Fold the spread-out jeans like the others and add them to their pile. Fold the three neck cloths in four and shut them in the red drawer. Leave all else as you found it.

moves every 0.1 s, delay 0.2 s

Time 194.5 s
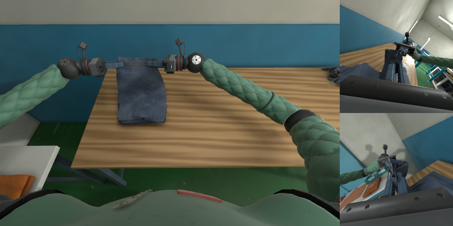C555 R473600389401506508510533594009e633623320 L446600387597506525526468409008e321605271 E500554

R511466467510500501500 L497465466510500501500e493495480
R511467466511500501500 L497467465510500501500e495499478
R510471466511500500500 L498472465510500501500e494496478
R510477466510500500500 L498477466510500501500e496500478
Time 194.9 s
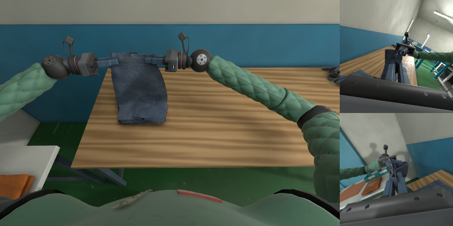C555 R475586375400502509509518598009e640616320 L447585372597503525525483405008e316600262 E500554

R510485467510500501500 L498485467511500500500e500510475
R510491466511500501500 L498491466512500500500e500512472
R509494466512500501500 L498494466511500501500e500509472
R509496465512500500500 L498496465512500501500e501510470
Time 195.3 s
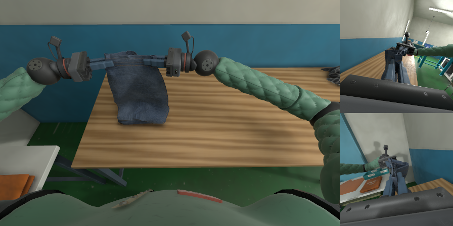C555 R476578361400500509509503600009e646609319 L449578358597500526526498403008e314599252 E500554

R509497466512500500500 L498497465512500501500
R509497466512500501500 L497497466512500501500
R508497472510500501500 L497497473510500501500
R507498480507500500500 L496498481507500501500
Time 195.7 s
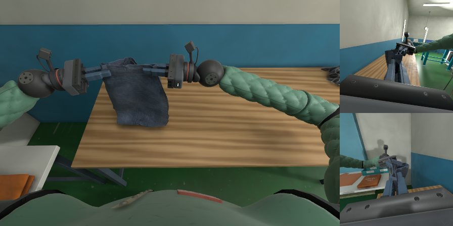C555 R477577346400497508508485598009e650608315 L450576344597497525526515405008e314602240 E500554

R507500489504501500500 L495499490
R506499496
hold
hold
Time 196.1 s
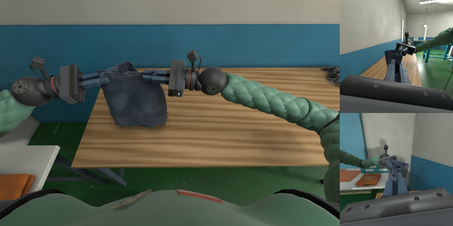C555 R478576340400495508509476597009e651612312 L450576337597496525525524406009e315606232 E500554

hold
hold
hold
hold
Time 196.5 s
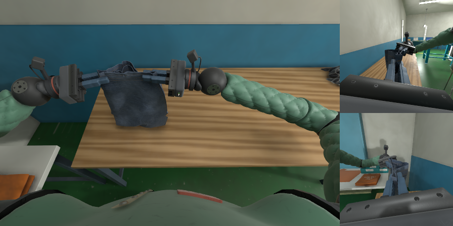C555 R478576340400495508509476597009e651613311 L450576337597496525525524406009e315606232 E500554

hold
hold
hold
hold
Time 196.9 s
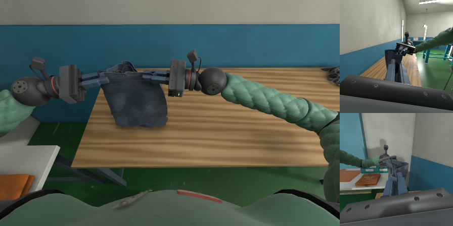C555 R478576340400495508509476597009e651613311 L450576337597496525525524406009e315606232 E500554

hold
hold
hold
hold
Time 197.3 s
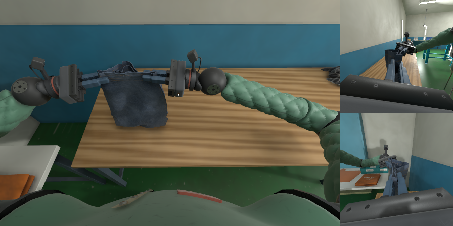C555 R478576340400495508509476597009e651613311 L450576337597496525525524406009e315606232 E500554

hold
hold
hold
hold
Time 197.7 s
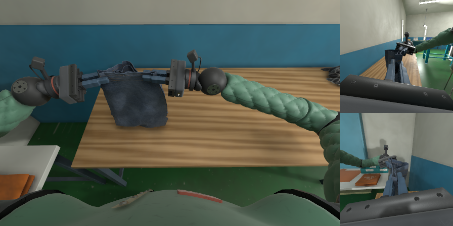C555 R478576340400495508509476597009e651613311 L450576337597496525525524406009e315606232 E500554

hold
hold
hold
R503502495504500500500
R499504491508500500500
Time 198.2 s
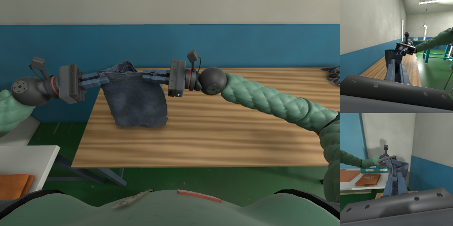C555 R478576340400495508509476597009e651613311 L450576337597496525525524406009e315606232 E500554

R496505490509500500500
R495504490508500501510
R497502493505500501500
R500501496502500500521
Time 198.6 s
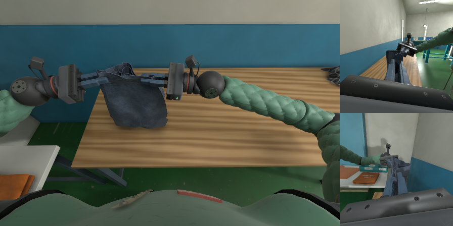C555 R476578337400494507509468594009e649615311 L449576337597496525525524406008e315606231 E500554

R502500497
R504500497500500500512
R508500498499501500500
R513500499498501500505
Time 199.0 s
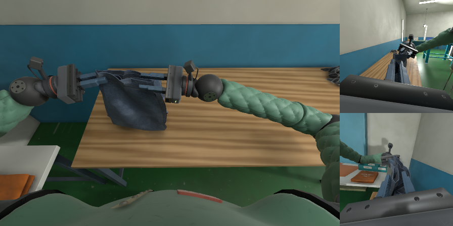C555 R475579336400493507509464593030e649616311 L449576337597496525525524406008e316606231 E500554

R523500500496501500500
R532499501495501500500e535462485
R536499502495502500503e532475475
R537500504494502500500 Le500501503
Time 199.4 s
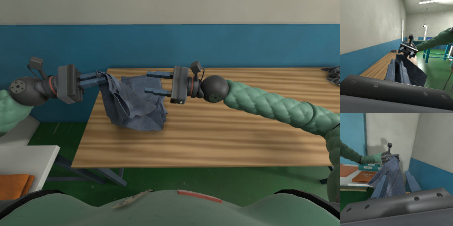C555 R481580336401494509510467594047e657610307 L449576337597496525525524406008e316606230 E500554

R534501505491503500500
R527502509488505499500
R520503513486507498504
R516503516486507499500e515460501
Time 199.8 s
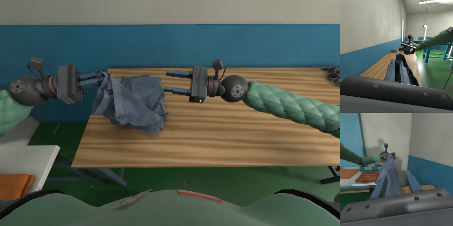C555 R497580338401495513514477596050e669602293 L448576338597496525525524406008e315606231 E500554

R514504516487507499500e510481496 L500499499
R514506518487507498500
R516506523485508498504
R514508525484509498500
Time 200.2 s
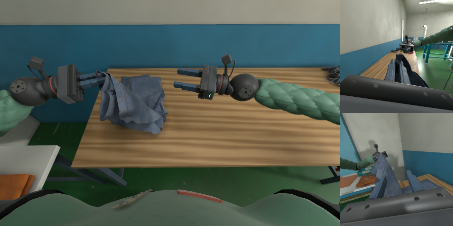C555 R505582345403501523523496597054e677588290 L448576338597496525525523406008e315606231 E500554

R511509525485509498500
R508509525485509499500
R506508524485508498503
R503509521489503493500e491504515
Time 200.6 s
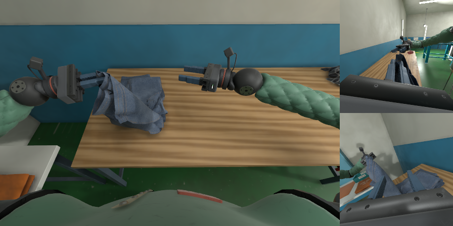C555 R510586356407511534535517592058e675596286 L448576338597496525525524406008e315606231 E500554

R500510518496496488500e491495522
R499511516499493486500e490492525
R498510515499491485500
R497510514499491484500
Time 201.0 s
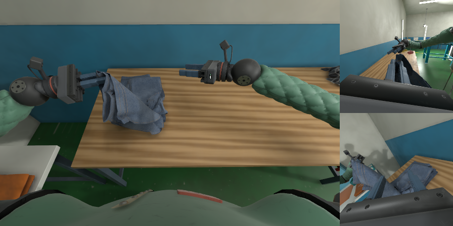C555 R512591366410525535541527587061e672599291 L448576338597496525525524406008e315606231 E500554

R495511514500491484500
R494512514500492484500
R494511515499492484500
R494511514499492485500
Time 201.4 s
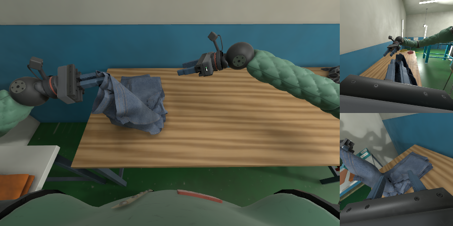C555 R510596373414546523534519592061e667595303 L448576337597496525525524406008e315606230 E500554

R493511514500492485503
R492512515499491484500
R492512516499491484500
R492513516500492485500
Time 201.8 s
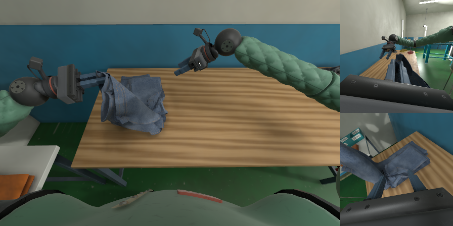C555 R507602380425565512526513596061e658592317 L449576337597496525525524406008e315606230 E500554

R492513516500492485500
R491513517500492484500
R490514518500492485500
R489515520500492485500e463486532
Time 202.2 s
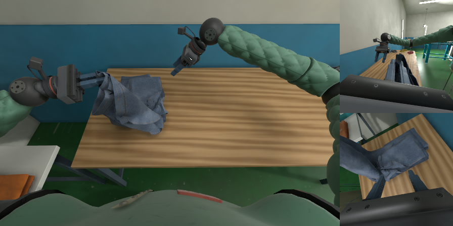C555 R503608387441581502516509598064e646587331 L449576337597496525525523406008e315606230 E500554

R488516522502491485500
R484517523504490486500
R481519524505490487500
R483515521504493489500
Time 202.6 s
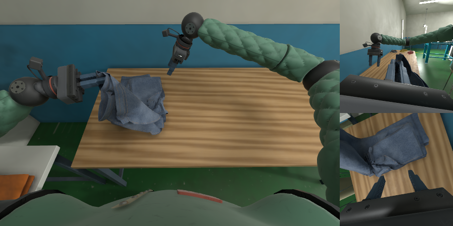C555 R498616396461592496504506600064e631582343 L449576337597496525525524406008e316606230 E500554

R486512516503494491500
R493506508
R499501501502499499500
R502499499
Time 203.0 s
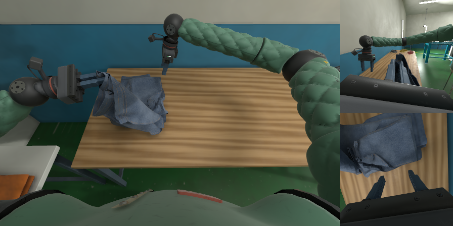C555 R490623406478598497492501600064e616579353 L449576337597496525525523406008e316606230 E500554

hold
hold
hold
hold
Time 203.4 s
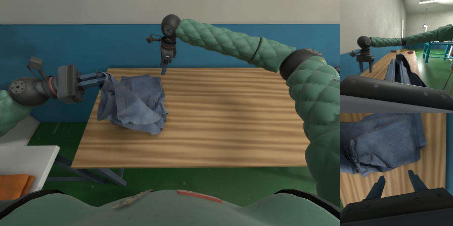C555 R489624407479598498491500600064e615579353 L449576337597496525525524406008e315606230 E500554

hold
hold
hold
hold
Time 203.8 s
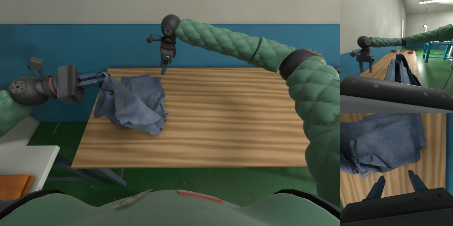C555 R489624407479598498491500600064e615579353 L449576337597496525525523406008e316606230 E500554

hold
hold
hold
hold
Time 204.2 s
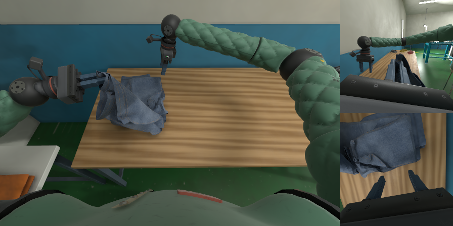C555 R489624407479598498491500600064e615579353 L449576337597496525525524406008e316606230 E500554

hold
hold
hold
hold
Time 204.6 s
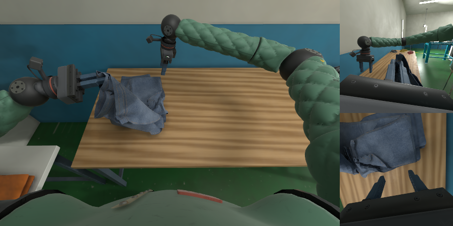C555 R489624407479598498491500600064e615579353 L449576337597496525525524406008e316606230 E500554

hold
hold
hold
hold
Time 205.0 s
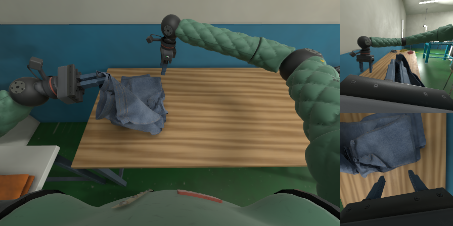C555 R489624407479598498491500600064e615579353 L449576337597496525525524406008e316606230 E500554

hold
hold
hold
hold
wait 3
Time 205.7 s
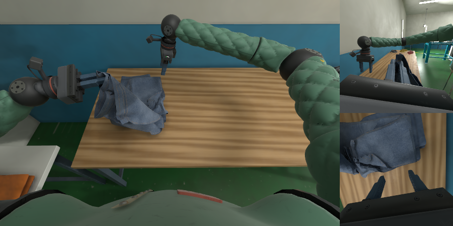C555 R489624407479598498491500600064e615579353 L449576337597496525525524406008e316606230 E500554

hold
hold
hold
hold
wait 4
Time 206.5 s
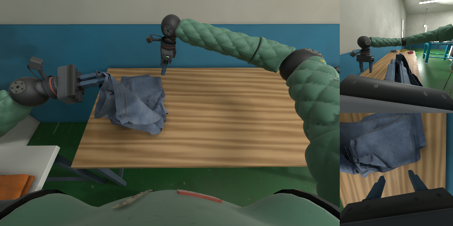C555 R489624407479598498491500600064e615579353 L449576337597496525525524406008e316606230 E500554

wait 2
R492502492500502499497
R481506486499505497500
R470510479499508495500
R463514475499510495485
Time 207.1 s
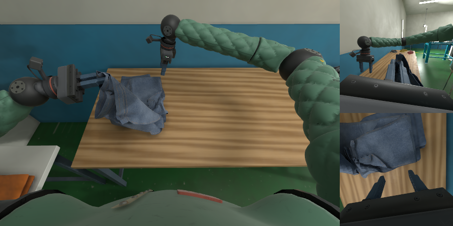C555 R488624406480598498493500600064e614579354 L449576337597496525525524406008e316606230 E500554

R464517474499510494500e463507511
R468518476499510494497e462507510
R470520477500509495500e463509508
R472523478500508495500
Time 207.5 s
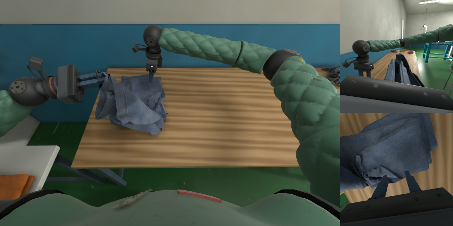C555 R473631396488599499506502600046e601582358 L449576337597496525525523406008e316606230 E500554

R474525480500508495500
R478525482500507496500
R485524484500506496500
R495519489500504497497
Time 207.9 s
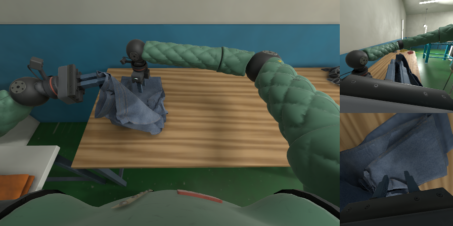C555 R461642387496600500519501598043e587586361 L449576337597496525525524406008e316606230 E500554

R504516491
R510512493
R514507494
R516501495
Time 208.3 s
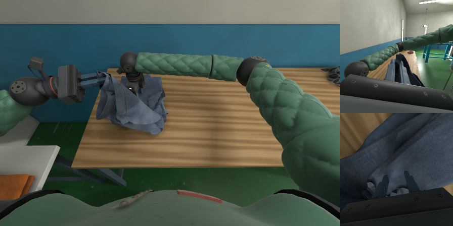C555 R457651382500600500526500597042e582591360 L450576337597496525525524406008e316606230 E500554

R518499494
R520498493e514497498
R523499494
R525498494
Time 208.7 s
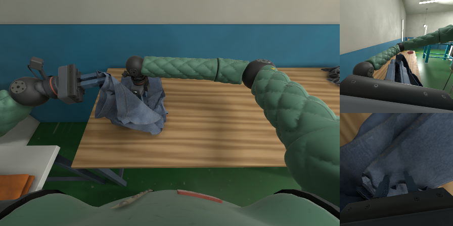C555 R463653380500600500525500597040e588592358 L450576337597496525525524406008e316606230 E500554

R525498493
R524498493
R523499492
R523499491
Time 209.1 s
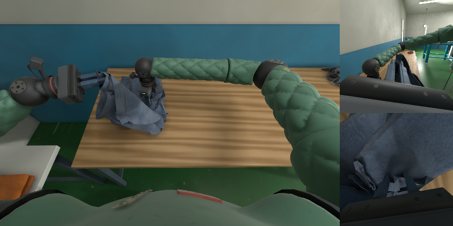C555 R474653377500600500526500597040e598591356 L449576337597496525525524406008e316606230 E500554

R524499490
R524499491
R524499492
R524498493500500500503
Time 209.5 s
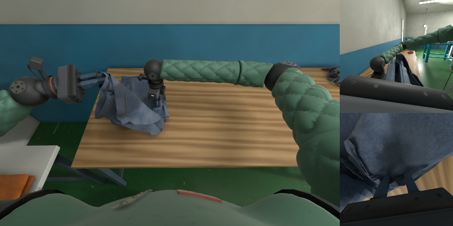C555 R482653374500600500526500597040e608591353 L449576337597496525525524406008e316606230 E500554

R525496496500499501500e521495492
R525493499500497503506e525493490
R527481505500494506500
R527468511500492508504
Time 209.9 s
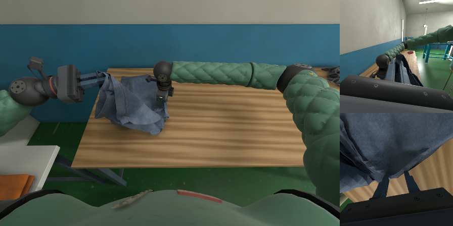C555 R494653371499600500525500597043e618590349 L449576337597496525525524406008e316606230 E500554

R524460515500491509500
R516458517500491509507
R505460520501489507500
R495464521502486505503
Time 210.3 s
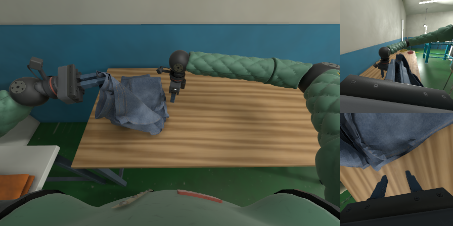C555 R504641376488599499514502599050e632584342 L449576337597496525525524406008e315606230 E500554

R489473517502488503500e489487511
R489480514501491502500
R494489507501495501500
R499495501
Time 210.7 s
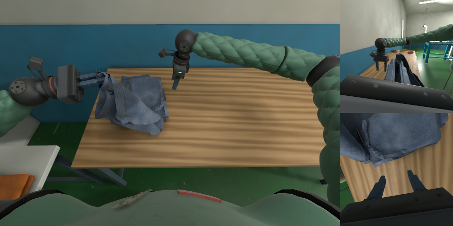C555 R503627385480598498496501600060e633578344 L449576337597496525525524406008e316606230 E500554

hold
hold
hold
hold
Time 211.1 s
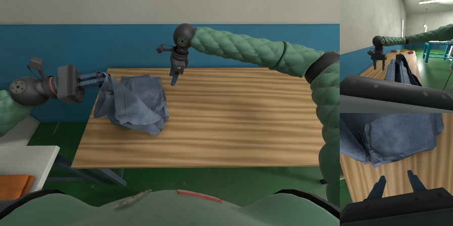C555 R502624387479598498491500600060e632576345 L449576337597496525525524406008e316606230 E500554

hold
hold
R501499499
hold
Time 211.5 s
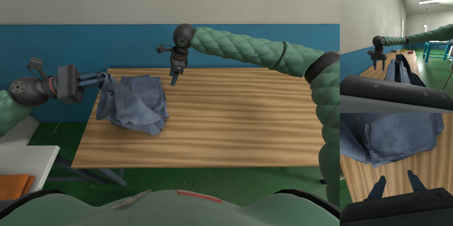C555 R502624387479598498491500600060e632576345 L449576337597496525525524406008e316606230 E500554

hold
hold
hold
hold
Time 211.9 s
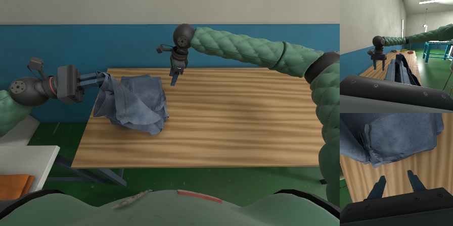C555 R502624387479598498491500600060e632576345 L449576337597496525525524406008e316606230 E500554

hold
hold
hold
hold
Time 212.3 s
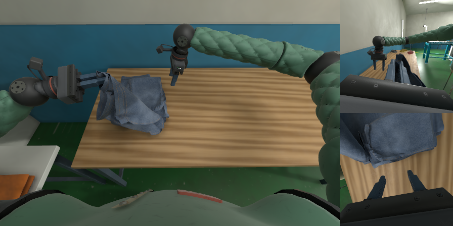C555 R502624387479598498491500600060e632576345 L449576337597496525525524406008e316606230 E500554

hold
hold
hold
hold
hold
